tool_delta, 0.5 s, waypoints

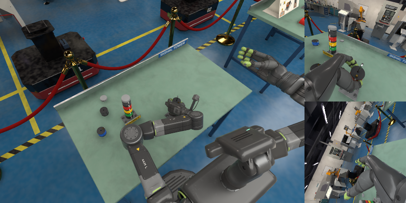R 338 408 473, -93 -7 35, 32 27 91, 96, tips 15 -12 123, 21 106 124, 4 106 125, -13 107 122, -28 104 102. L 147 813 545, 19 64 74, 97 -2 -23, 42, tips 16 -17 124, 24 -74 125, 7 -74 125, -10 -43 56, -22 -42 51. Base. Camera 970, 1 83 56, 100 -1 0

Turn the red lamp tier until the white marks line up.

R500499500500500500500 L499500501500500500485t499475494i499510498m499512496r500501500l500500500 B500500500
